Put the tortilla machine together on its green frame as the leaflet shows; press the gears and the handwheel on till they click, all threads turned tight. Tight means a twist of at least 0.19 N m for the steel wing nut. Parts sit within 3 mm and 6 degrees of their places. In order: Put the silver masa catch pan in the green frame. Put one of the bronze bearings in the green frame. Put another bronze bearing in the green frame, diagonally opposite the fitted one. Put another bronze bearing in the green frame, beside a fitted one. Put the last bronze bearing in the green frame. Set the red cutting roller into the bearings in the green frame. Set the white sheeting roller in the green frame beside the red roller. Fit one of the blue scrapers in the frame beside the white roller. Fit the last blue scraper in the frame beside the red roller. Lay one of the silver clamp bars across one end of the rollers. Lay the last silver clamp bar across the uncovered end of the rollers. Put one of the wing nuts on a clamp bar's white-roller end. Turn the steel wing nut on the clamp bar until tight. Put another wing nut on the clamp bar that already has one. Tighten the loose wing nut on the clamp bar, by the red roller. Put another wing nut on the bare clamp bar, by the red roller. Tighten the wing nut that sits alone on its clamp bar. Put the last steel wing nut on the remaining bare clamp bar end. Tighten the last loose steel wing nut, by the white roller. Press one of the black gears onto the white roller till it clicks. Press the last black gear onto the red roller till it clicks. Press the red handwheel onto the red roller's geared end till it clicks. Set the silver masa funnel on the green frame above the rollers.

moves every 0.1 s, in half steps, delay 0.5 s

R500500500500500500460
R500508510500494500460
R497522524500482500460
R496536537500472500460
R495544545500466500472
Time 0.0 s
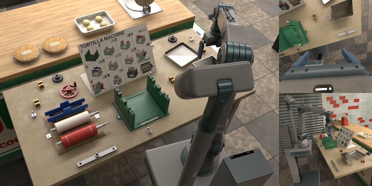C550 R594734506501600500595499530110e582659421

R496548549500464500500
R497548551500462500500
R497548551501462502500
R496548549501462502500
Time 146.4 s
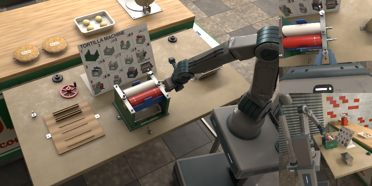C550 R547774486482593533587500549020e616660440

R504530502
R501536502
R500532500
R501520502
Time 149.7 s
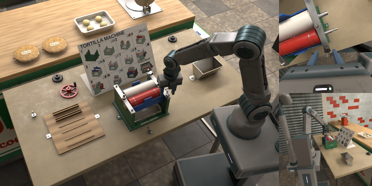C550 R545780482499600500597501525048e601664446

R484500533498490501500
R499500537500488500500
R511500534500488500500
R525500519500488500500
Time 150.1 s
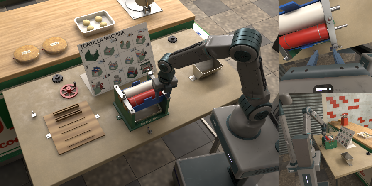C550 R539780479500600500594500533048e598666444

R532500507500490500500
R535500490500488500500
R534500476500488500500
R524500464500488500500
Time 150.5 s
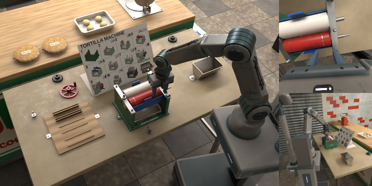C550 R536780485500600500591500541048e594667446

R511500460502490499500
R494500463502490499500
R481500472500490500500
R471500486498488501500
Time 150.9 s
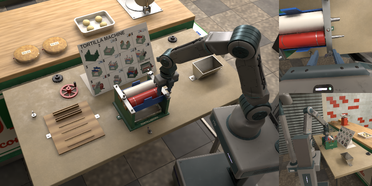C550 R542780486499600500588501547048e598665448

R466500500498488501500
R467500516500490500500
R475500527500490500500
R488502535500488500500
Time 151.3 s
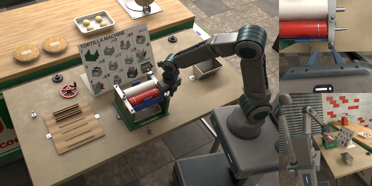C550 R544780478500600500583500555048e602664446

R504500534500488500500
R520500525500488500500
R530500515500490500500
R538500498500490500500
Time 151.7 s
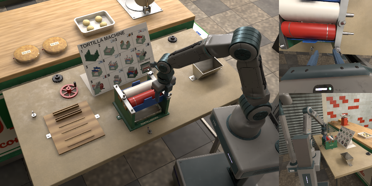C550 R539780478500600500579500561048e598665446

R537498484501488502500
R531500471500488500500
R521500463500490500500
R502500464500490500500
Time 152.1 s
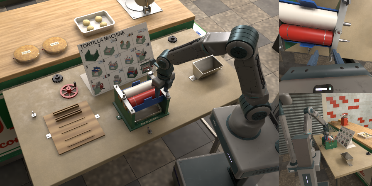C550 R540780484500600500573500568048e597666449

R487500468500488500500
R473500480499488498500
R467502491499490498500
R465500510500490500500
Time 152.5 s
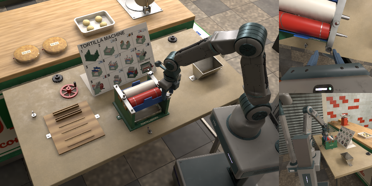C550 R546780480499600500567501574048e603663449

R470500523501488502500
R483500531500488500500
R497500534500488500500
R515500529500490500500
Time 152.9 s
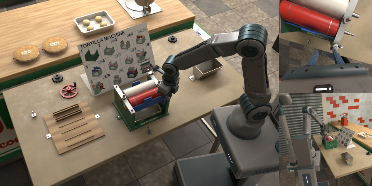C550 R543780475500600500561500579048e603663447

R527500520500490500500
R538500505500488500500
R541500493500488500500
R537500479500490500500
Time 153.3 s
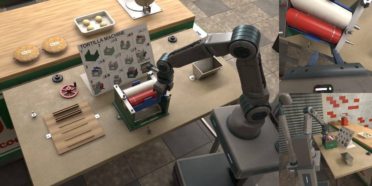C550 R539780480500600500554500584047e598665448

R527500472500490500500
R514500478
hold
hold
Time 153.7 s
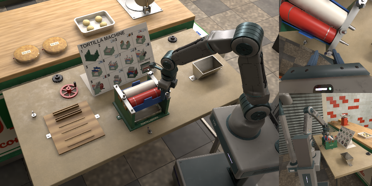C550 R544780483499600500547500588048e601664451

R500500500500500500500
R500500503
R494502519
R488508538
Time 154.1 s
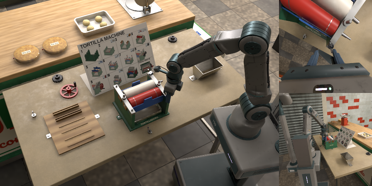C550 R549780478499600500542500591048e607662450

R488516535
R493522522
R497516510
hold
hold
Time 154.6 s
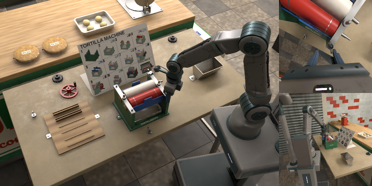C550 R549781480499600500542500591048e606662450

R500498500500500500460
R500500500500500500460
R500500500500500500470
hold
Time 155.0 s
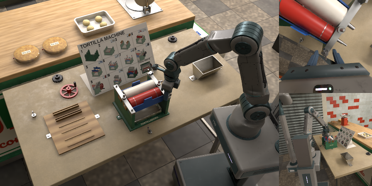C550 R547784485500600500542500591048e600664452

R501500502500506500500
R501500502500540500500
R501500502500578500500
R501500502500596500500
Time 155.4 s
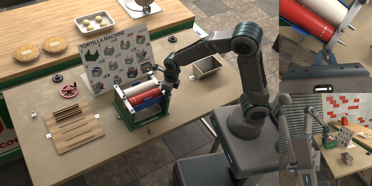C550 R547784485499600500542500591020e600664452

R501500502500600500500
R501500502500600500500e488506472
R501500502500600500500
R501500502500600500500
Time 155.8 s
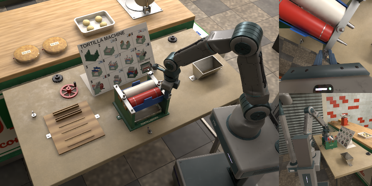C550 R547784485499600500552500585020e600665451

R501500502500594500500
R500500500500562500500
hold
R498500501
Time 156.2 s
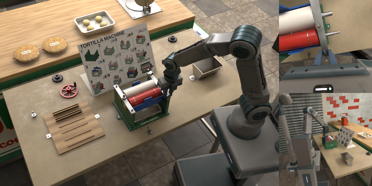C550 R547784485499600500595501530020e598665447

hold
hold
hold
R498500501500504503516
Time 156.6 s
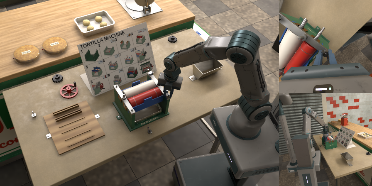C550 R547784485500600500596500471020e596667442

hold
R500500500
hold
R500500500500500500500
R500500500
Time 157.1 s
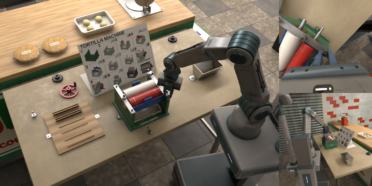C550 R547784485500600500595500469020e596667442

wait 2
R500476500
R499454498500498500500
R498438494503490500500
R491442484504482499500
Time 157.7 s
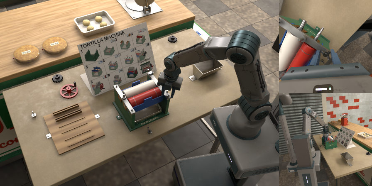C550 R547784485499600500595501468036e596667443

R478476462507472500500
R465516436510466500500
R457540421510462500500
R454548417510462500500
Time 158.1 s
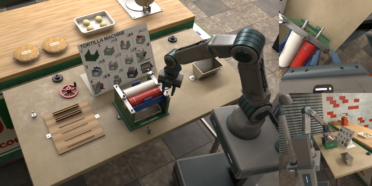C550 R547778485499600500595501469036e600665443

R457554421510462500500
R459558424508462501500
R464566435508462501500
R472574449508464501500
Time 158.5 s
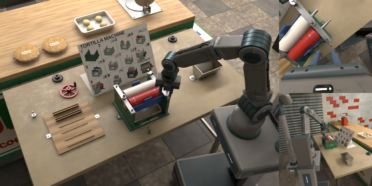C550 R541775475498600506599502490036e604663440

R480584465508464501500
R487586478508466501500
R493572490507472503500
R498552497504480502500
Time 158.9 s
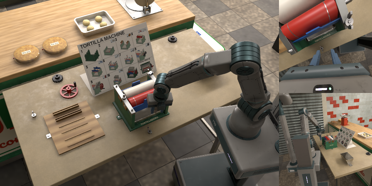C550 R532787459496599512598502518036e596668431

R501526502
R501508502
R500500500500500500500
hold
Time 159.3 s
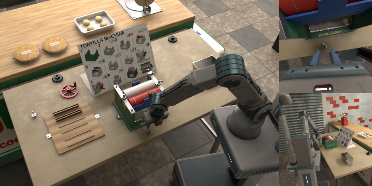C550 R527804452492598517590500543036e584677424

hold
R497514502
R495528503
R495536506
R496536505500498500500
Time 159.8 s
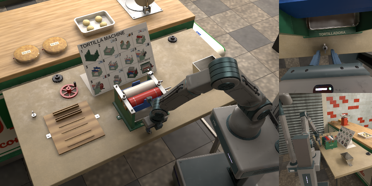C550 R527809452490598518587500549036e580680424

R496532505
R496526505
R498514504
R501504502
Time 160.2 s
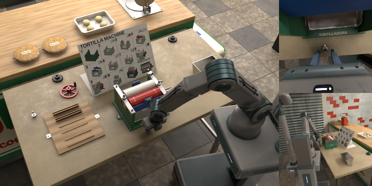C550 R526813453490598518587500549036e577682424

hold
R500500500500500500465
R500500500
hold
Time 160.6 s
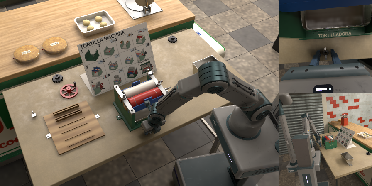C550 R526820454490598518587500549036e572686425

hold
hold
hold
R500480500
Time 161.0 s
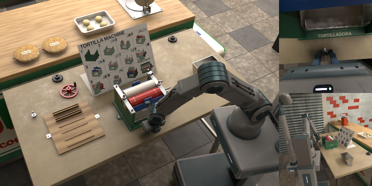C550 R526820454490598518587500549020e572687425

R500456500500496500500
R499428498500488500500
R496408501500480500500
R483400504500476500500
R471402508500474500500
R458410513500474500500
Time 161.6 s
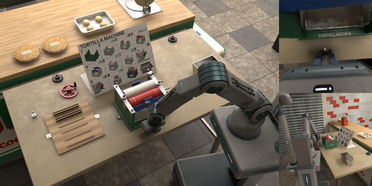C550 R526818454490598518587500549020e573686425

R451420514500476500500
R453436513500480500500
R455450512500482500500
R449452514500478500500
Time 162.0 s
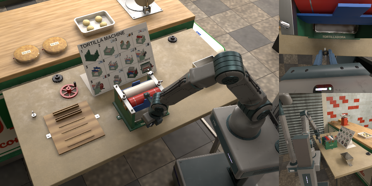C550 R524801454487598516580500560020e585675428

R444452517500474500500
R454476515500476500500
R471504508500482500500
R487512502500490500500
